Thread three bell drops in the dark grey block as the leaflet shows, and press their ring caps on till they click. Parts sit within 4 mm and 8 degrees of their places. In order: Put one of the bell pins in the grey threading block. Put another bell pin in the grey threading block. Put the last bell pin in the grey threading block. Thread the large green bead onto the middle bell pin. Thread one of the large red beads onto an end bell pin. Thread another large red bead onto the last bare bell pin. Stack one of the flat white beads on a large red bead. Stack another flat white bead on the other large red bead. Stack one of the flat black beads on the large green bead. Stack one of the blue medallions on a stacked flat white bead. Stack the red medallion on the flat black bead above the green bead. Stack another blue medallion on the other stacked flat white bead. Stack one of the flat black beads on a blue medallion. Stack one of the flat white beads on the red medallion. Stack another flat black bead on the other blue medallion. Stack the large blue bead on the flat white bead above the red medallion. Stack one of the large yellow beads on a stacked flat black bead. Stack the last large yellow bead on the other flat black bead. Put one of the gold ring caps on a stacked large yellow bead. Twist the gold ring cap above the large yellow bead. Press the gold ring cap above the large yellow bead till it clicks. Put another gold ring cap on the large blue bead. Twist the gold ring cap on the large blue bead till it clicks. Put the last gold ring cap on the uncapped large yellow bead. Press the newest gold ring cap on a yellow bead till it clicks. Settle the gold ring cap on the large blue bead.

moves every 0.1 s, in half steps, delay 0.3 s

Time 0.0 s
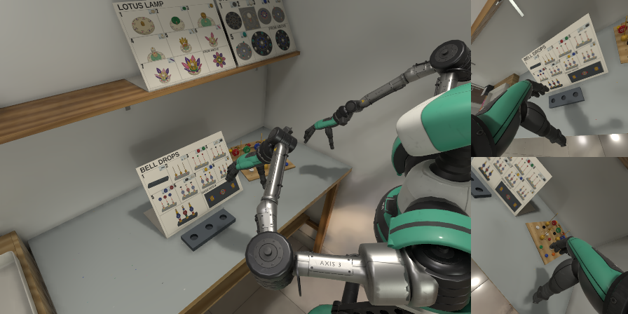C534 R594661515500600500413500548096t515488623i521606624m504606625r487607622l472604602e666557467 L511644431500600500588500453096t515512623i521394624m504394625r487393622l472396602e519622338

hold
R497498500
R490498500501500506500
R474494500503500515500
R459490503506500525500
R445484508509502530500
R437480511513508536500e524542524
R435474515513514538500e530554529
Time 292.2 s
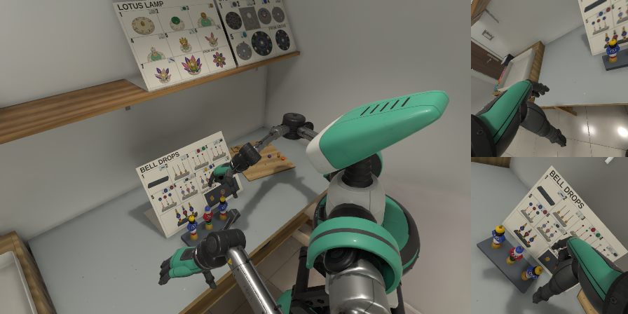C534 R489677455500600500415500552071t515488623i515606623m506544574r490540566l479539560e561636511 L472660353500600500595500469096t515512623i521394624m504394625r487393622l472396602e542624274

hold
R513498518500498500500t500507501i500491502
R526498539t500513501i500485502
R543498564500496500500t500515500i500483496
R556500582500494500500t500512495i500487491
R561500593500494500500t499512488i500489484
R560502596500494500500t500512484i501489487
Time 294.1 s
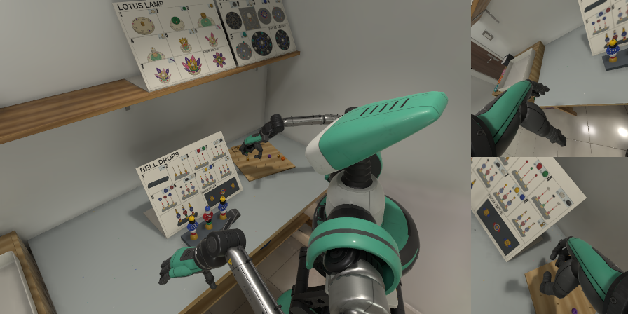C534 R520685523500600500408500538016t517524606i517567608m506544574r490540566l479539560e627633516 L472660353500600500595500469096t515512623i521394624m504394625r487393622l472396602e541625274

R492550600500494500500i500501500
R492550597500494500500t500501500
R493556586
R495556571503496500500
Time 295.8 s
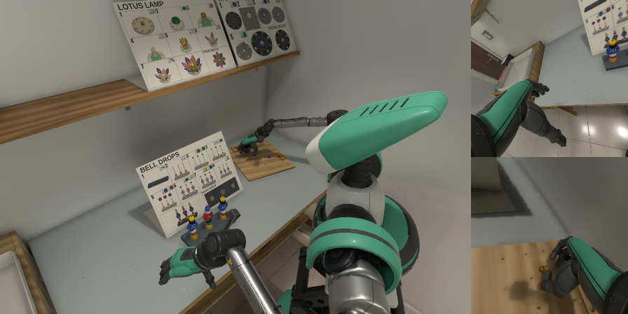C534 R518711563500600500405500531013t517527606i517567608m506544575r490540567l479539560e613638520 L472660353500600500595500469096t515512623i521394624m504394625r487393622l472396602e541625274

R499510498
R500510500
R500512500
R502512499
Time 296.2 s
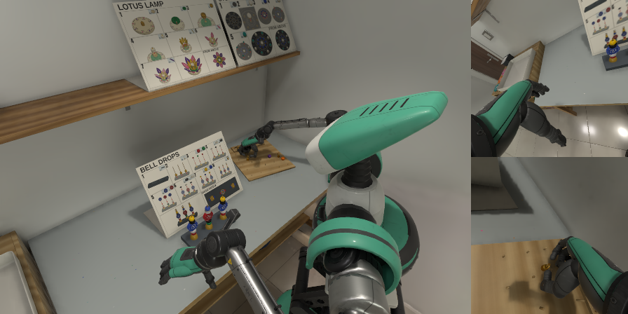C534 R518713563500600500405500531013t517527606i517567608m506544575r490540567l479539560e612638520 L472660353500600500595500469096t515512623i521394624m504394625r487393622l472396602e541625274

R502512499
R500512500
R500512500
R500510500
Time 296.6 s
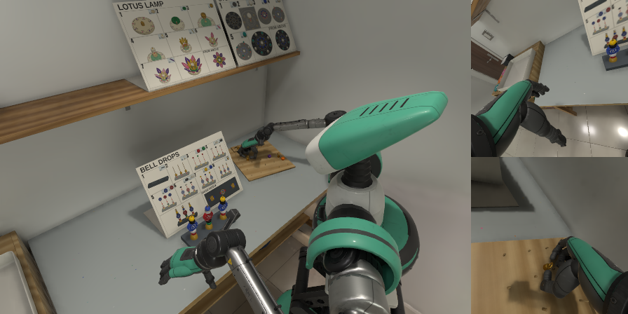C534 R518716563500600500405500531013t517527606i517567608m506544575r490540567l479539560e612639520 L472660353500600500595500469096t515512623i521394624m504394625r487393622l472396602e541625274

R500508500
R500506500
R500504500
R500504500
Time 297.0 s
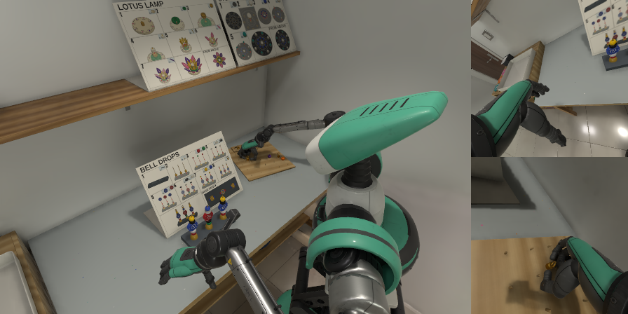C534 R518718563500600500405500531013t517527606i517567608m506544575r490540567l479539560e611639520 L472660353500600500595500469096t515512623i521394624m504394625r487393622l472396602e541625274

R500506500
R500500500
hold
hold
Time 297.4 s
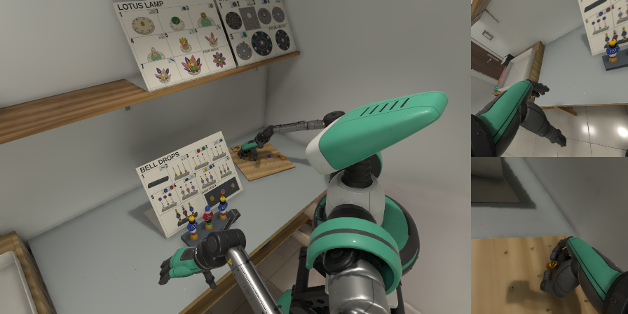C534 R518719563500600500405500532013t517527606i517567607m506544575r490540567l479539560e610639520 L472660353500600500595500469096t515512623i521394624m504394625r487393622l472396602e541625274

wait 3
Rt501501500i500500501
Rt500505500i500496500
Ri500495500
Rt500504500
Ri500495500
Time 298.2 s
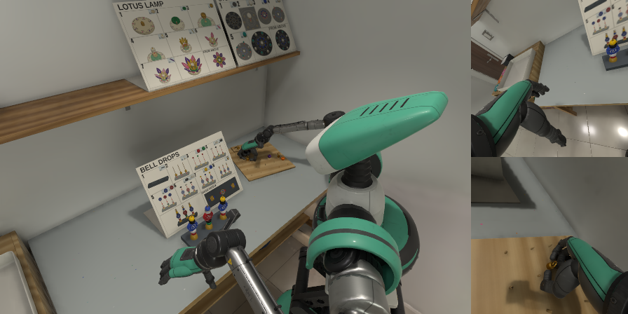C534 R518719563500600500405500531012t517528606i517567608m506544575r490540567l479539560e610639520 L472660353500600500595500469096t515512623i521394624m504394625r487393622l472396602e541625274

Ri500495500
Rt500501500
Rt500503500i500495500
Rt500500499i500499500r500500499l500500499
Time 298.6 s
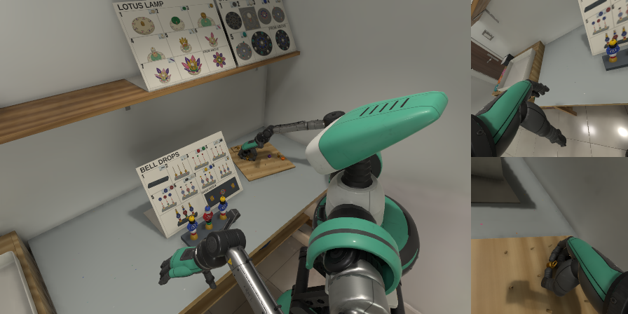C534 R518719563500600500405500531005t517532606i518561608m506544574r490540567l479539560e610639520 L472660353500600500595500469096t515512623i521394624m504394625r487393622l472396602e541625274

Rt501502498i501497498m500500498r500500498l500500498
Rt501504497i501496497m500500497r500500497l501500497
Rm500500497r500500497
Rt500505499i501495498m500500497r500500497l501501497
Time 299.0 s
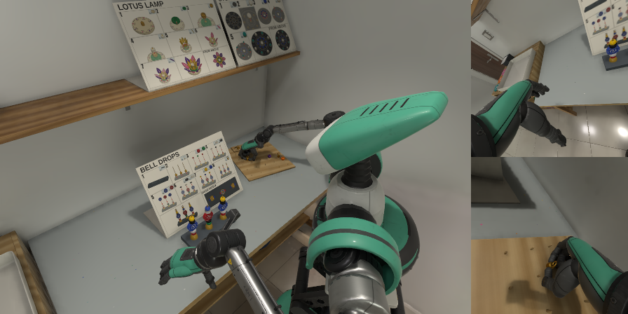C534 R518719563500600500405500531003t517532606i518558608m506544574r490540566l478539560e610639520 L472660353500600500595500469096t515512623i521394624m504394625r487393622l472396602e541625274

Rm500500497r500500497
Rm500500497r500500497l500500498
Rm500500497r500500497l500500498
R502486499
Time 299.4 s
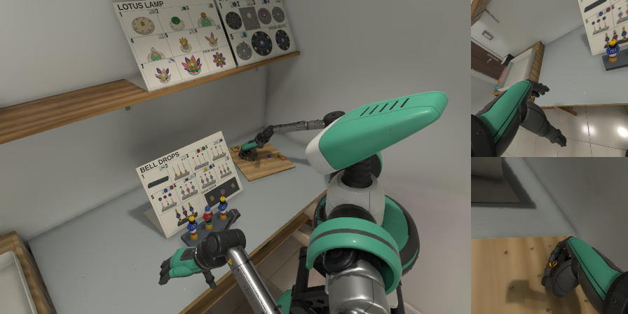C534 R518719563500600500405500531002t518534606i519558607m506544571r490540562l479540556e610639520 L472660353500600500595500469096t515512623i521394624m504394625r487393622l472396602e541625274

R503468495m500500497r500501497l500501498
R509450476500496500500
R517438450500490500500t500504498m500500497l500501498
R527436428500486500500r499501498
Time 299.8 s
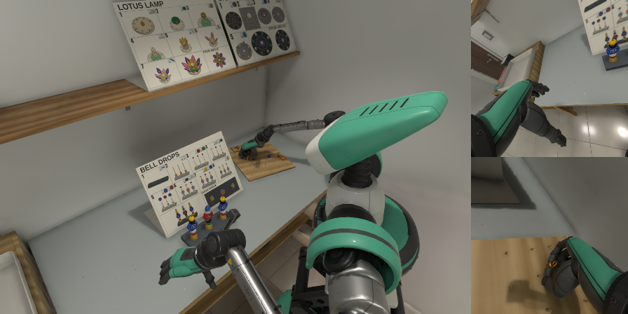C534 R518717563500600500405500531002t518534606i519558608m506544567r490540559l479540554e611639520 L472660353500600500595500469096t515512623i521394624m504394625r487393622l472396602e541625274

R531440414500484500500
R527446407497484500500m500501498l500501499
R519450403497482500500r500502499
R504456401499478498500
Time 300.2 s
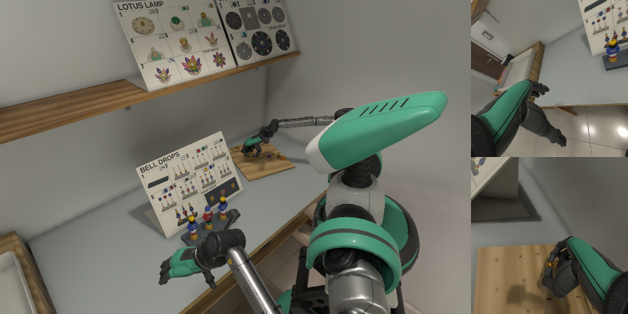C534 R523705552500600501403500525002t518534606i519558608m506544564r490542557l478541552e620635518 L472660353500600500595500469096t515512623i521394624m504394625r487393622l472396602e541625274

R490462397499476498500
R473468396497476500500
R464472398497474500500
R455476401499474498500
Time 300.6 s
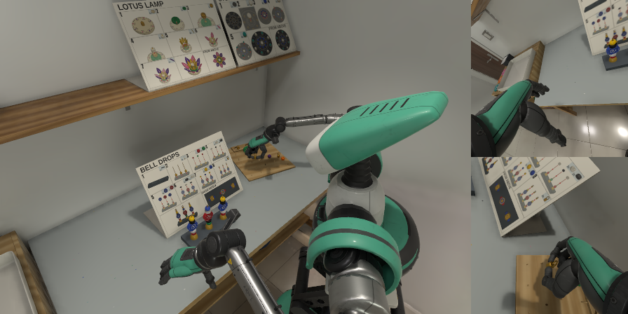C534 R525695532500600501401500511002t518534606i519558608m506545562r490543556l478542551e630630514 L472660353500600500595500469096t515512623i521394624m504394625r487393622l472396602e541625274

R450478403500474500500
R447480403498474501500
R444482406500474500500
R442484407500474500500
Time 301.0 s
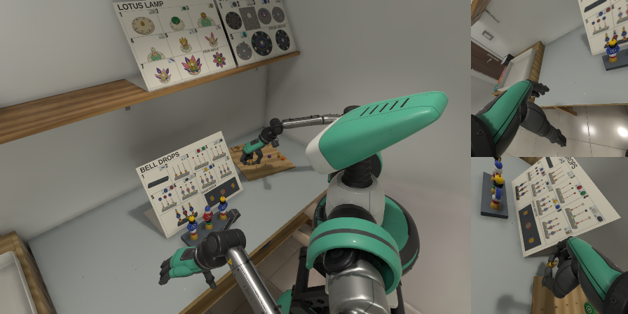C534 R518690511500600500400500493002t518534606i519558608m506545562r490543556l478542551e627631516 L472660353500600500595500469096t515512623i521394624m504394625r487393622l472396602e541625274

R439484410498474501500
R438486411498476501500e410516510
R435486411500476500500
R435488411500474500500
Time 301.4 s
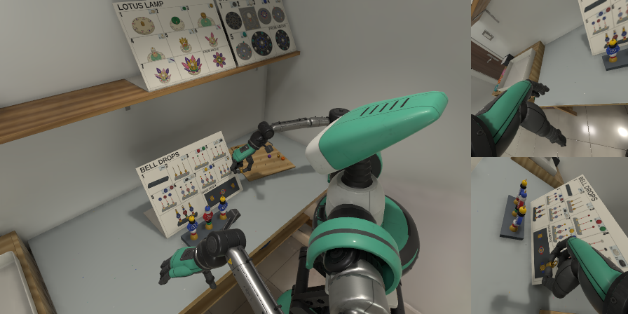C534 R506686491500600501404500474002t518534606i519558608m506545562r490543556l478542551e613636520 L472660353500600500595500469096t515512623i521394624m504394625r487393622l472396602e541625274

R435490411500474500500
R435488414498474501500
R435488414498474501500e400506474
R436488412500476500500e402500467
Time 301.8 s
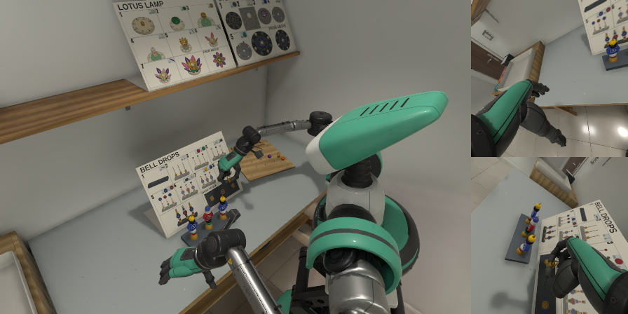C534 R493684472501600500410501456002t518534606i519558608m506545562r490543556l478542551e592639521 L472660353500600500595500469096t515512623i521394624m504394625r487393622l472396602e541625274

R436488412501476502500
R435488411500474503500
R433488412500474503500
R439490418498478501500
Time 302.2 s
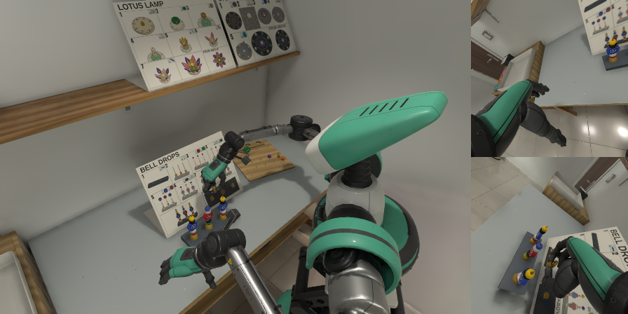C534 R479681454501600500420501441002t518534606i519558608m506545562r490543556l478542551e571641515 L472660353500600500595500469096t515512623i521394624m504394625r487393622l472396602e541625274

R445492426498480501500
R460500445501484502500e451496453
R474506467501490502500e471496470
R487508485
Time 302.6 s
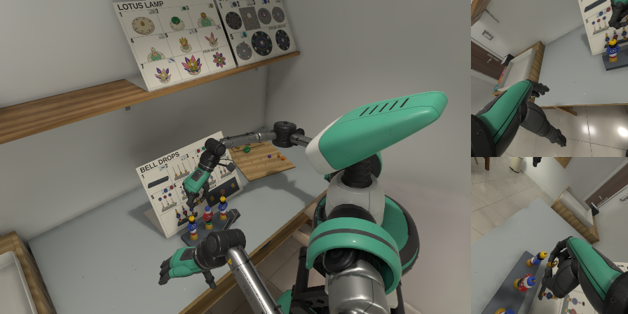C534 R466679435501600500431500427002t518534606i519558608m506545562r490543556l478542551e552642503 L472660353500600500595500469096t515512623i521394624m504394625r487393622l472396602e541625274

hold
hold
hold
hold
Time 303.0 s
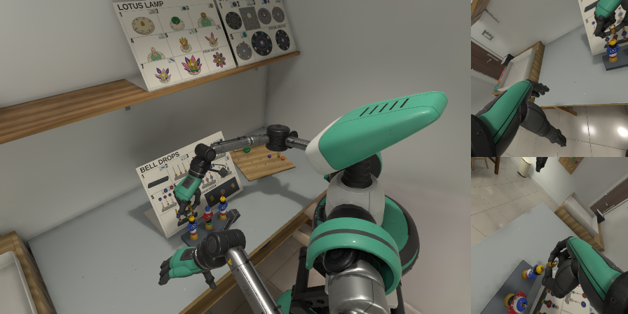C534 R461680429501600500436501423002t518534606i519558608m506545562r490543556l478542551e544642495 L472660353500600500595500469096t515512623i521394624m504394625r487393622l472396602e541625274

Ri501494497
hold
hold
hold
R500500500500496500500
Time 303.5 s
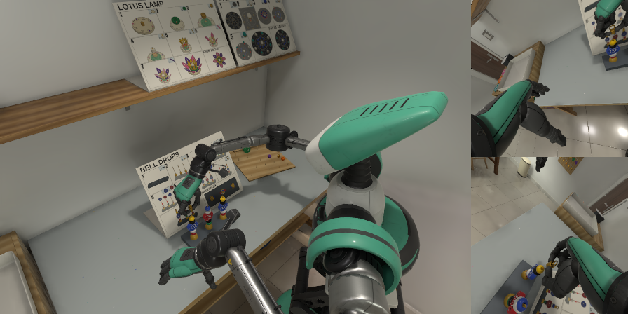C534 R461680429500600500436500423002t518534606i519558608m506545562r490543556l478542551e544642495 L472660353500600500595500469096t515512623i521394624m504394625r487393622l472396602e541625274

R502500499500492500500
R502500499500490500500
R502500499500490500500
R500502500500490500500
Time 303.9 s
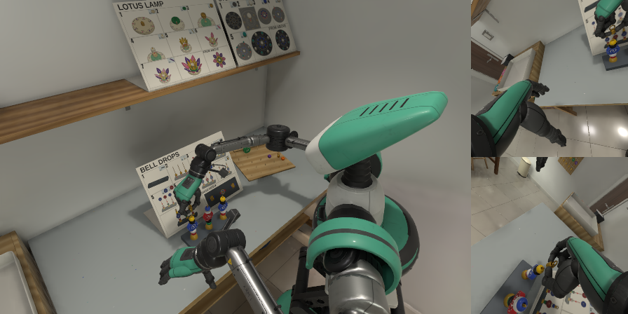C534 R461681429500600500437500422002t518534606i519558608m506545562r490543556l478542551e544642495 L472660353500600500595500469096t515512623i521394624m504394625r487393622l472396602e541625274

R501502502500490500500
R503500500500490500500
R502500499500490500500t501503499
R502502499500490500500
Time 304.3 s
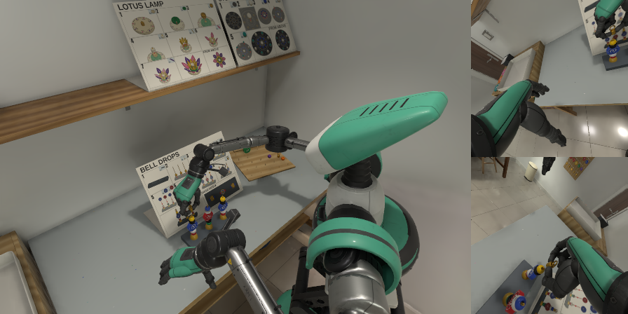C534 R461681429500600500443500418002t518534606i519558608m506545562r490543556l478542551e543643494 L472660353500600500595500469096t515512623i521394624m504394625r487393622l472396602e541625274

R503502500500490500500
R501500502500490500500
R500500500500492500500
R502500499500492500500
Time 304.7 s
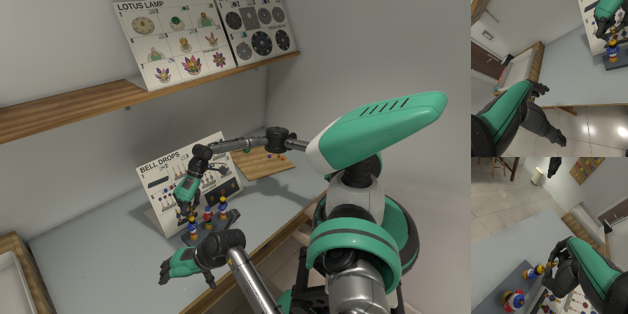C534 R462681429500600500449500414002t518534606i519558608m506545562r490543556l478542551e543643494 L472660353500600500595500469096t515512623i521394624m504394625r487393622l472396602e541625274

R502502499500490500500
R500502500500490500500
R500502500500490500500
R503500500500490500500
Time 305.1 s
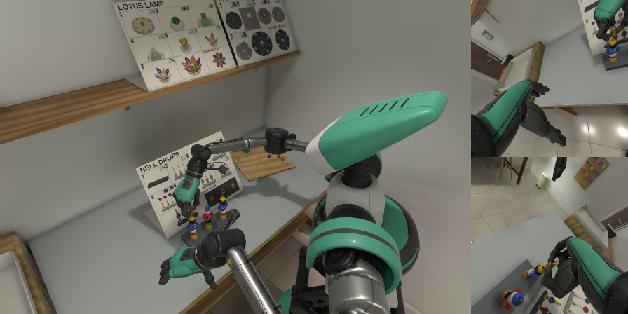C534 R462681429500600500455500411002t519534606i519558608m506545562r490543556l478542551e542644493 L472660353500600500595500469096t515512623i521394624m504394625r487393622l472396602e541625274

R503500500502490499500
R500500500502490499500
R502502499500490500500
R502502499500492500500
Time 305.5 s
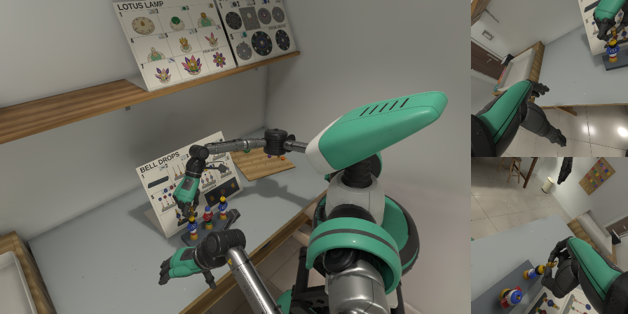C534 R462682429500600500462500408002t519534606i519558608m506545562r490543556l478542551e541644492 L472660353500600500595500469096t515512623i521394624m504394625r487393622l472396602e541625274

R501502502500492500500
R500500500500490500500
R502500499500490500500
R502500499500490500500
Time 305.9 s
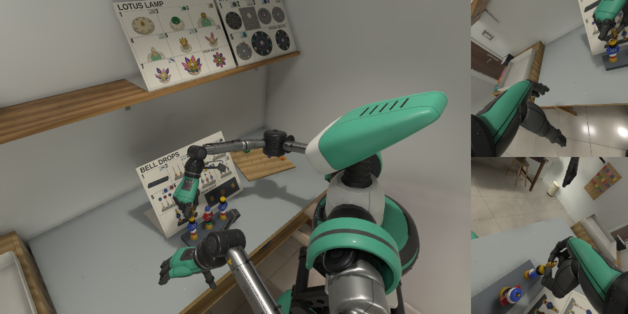C534 R462682428500600500468500405002t519534606i519558608m506545562r490543556l478542551e540645490 L472660353500600500595500469096t515512623i521394624m504394625r487393622l472396602e541625274

R503502500500490500500
R503502500500490500500
R500500500500490500500
R500500500500490500500
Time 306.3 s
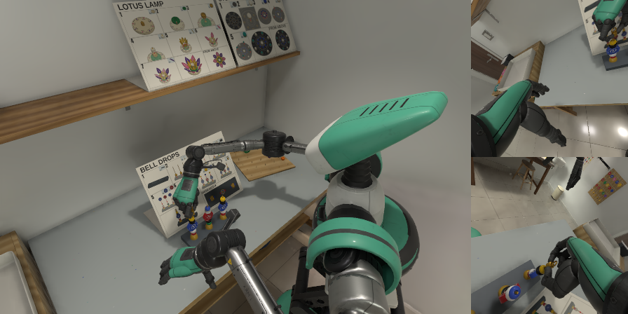C534 R462682428500600500475500403002t519534606i519558608m506545562r490543556l478542551e539645489 L472660353500600500595500469096t515512623i521394624m504394625r487393622l472396602e541625274

R502500499500490500500
R502502499500492500500
R502502499500492500500
R501502502500490500500
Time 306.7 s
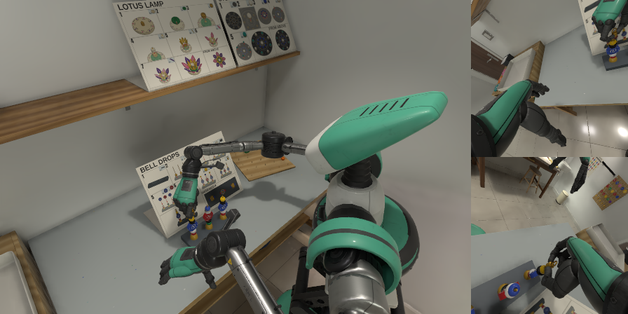C534 R463683428500600500482500402002t519534606i519558608m506545562r490543556l478542551e538645487 L472660353500600500595500469096t515512623i521394624m504394625r487393622l472396602e541625274

R500502500500492500500
R497504500500496500500
R497506500502498499500
R496508501
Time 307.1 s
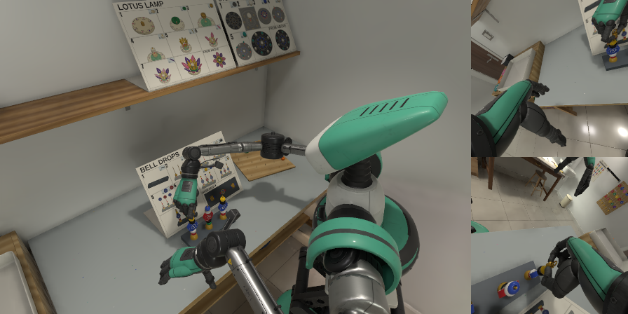C534 R463683428500600500489500401002t519534606i519558608m506545562r490543556l478542551e538645486 L472660353500600500595500469096t515512623i521394624m504394625r487393622l472396602e541625274

R494508500
R496508498
R499506498
R500498500
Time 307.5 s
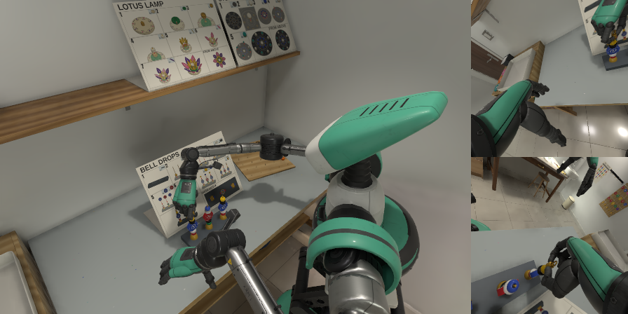C534 R462685428501600500491500400002t519534606i519558608m506545562r490543556l478542551e537646484 L472660353500600500595500469096t515512623i521394624m504394625r487393622l472396602e541625274

R498498501
hold
hold
hold
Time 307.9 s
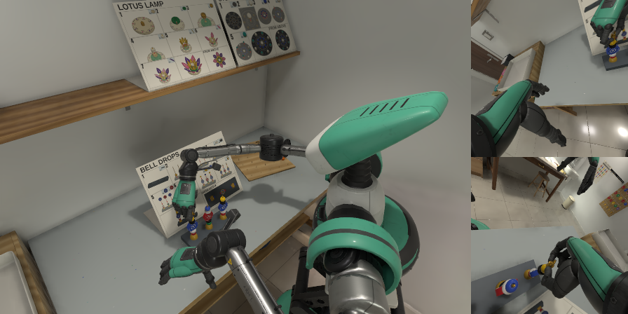C534 R462686428501600500491500400002t519534606i519558608m506545562r490543556l478542551e536646484 L472660353500600500595500469096t515512623i521394624m504394625r487393622l472396602e541625274

hold
R502486499
R503474500
R503472500
R501478502
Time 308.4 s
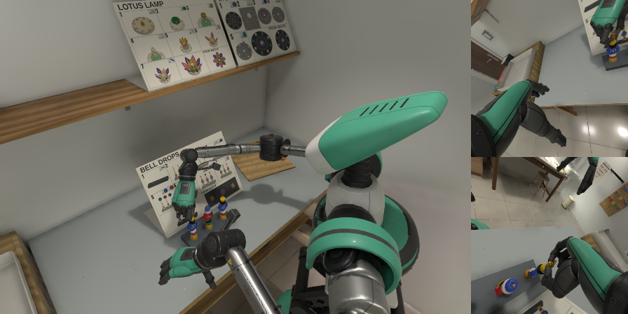C534 R461686428501600500491500400002t519534606i519558608m506545562r490543556l478542551e536646483 L472660353500600500595500469096t515512623i521394624m504394625r487393622l472396602e541625274

R500488500
hold
hold
hold
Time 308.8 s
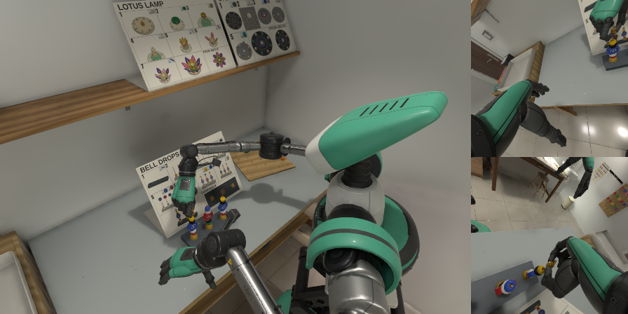C534 R462681428500600500491500400002t519534606i519558608m506545562r490543556l478542551e536644484 L472660353500600500595500469096t515512623i521394624m504394625r487393622l472396602e541625274

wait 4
R501502502499498496500
R501504502498496494500t499503499i500494496
R501506502498496491500
R501506502498496491500
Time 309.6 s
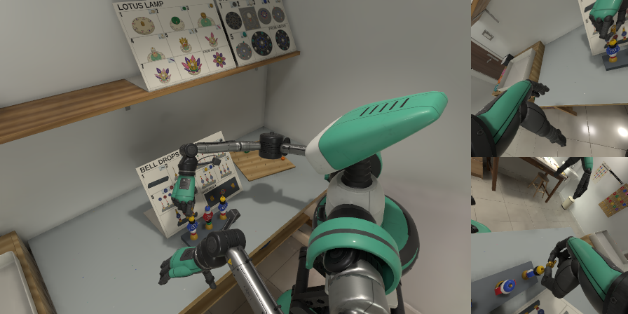C534 R462680428501600500491500400002t519534606i519558608m506545562r490543556l478542551e536644484 L472660353500600500595500469096t515512623i521394624m504394625r487393622l472396602e541625274

R501506502499496493500
R501506502499496493500
R501506502498498491500
R503504500498498491500
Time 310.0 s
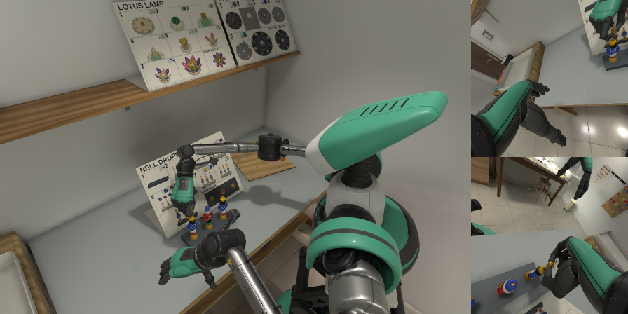C534 R462682428507600498494499400002t518533606i518557607m506545562r490543556l478542551e535644481 L472660353500600500595500469096t515512623i521394624m504394625r487393622l472396602e541625274

R501504502499496493500
R501506502499496493500
R500506500499498493500
R500508500
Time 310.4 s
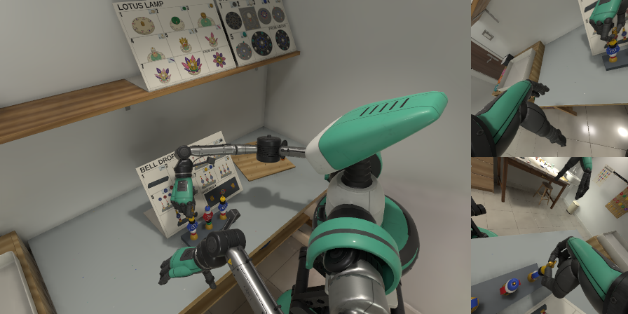C534 R463683429513599497496498400002t518533606i518557607m506545562r490543556l478542551e533644478 L472660353500600500595500469096t515512623i521394624m504394625r487393622l472396602e541625274

R499506498500498497500
R497508497
R497506497500500500500
R497506497
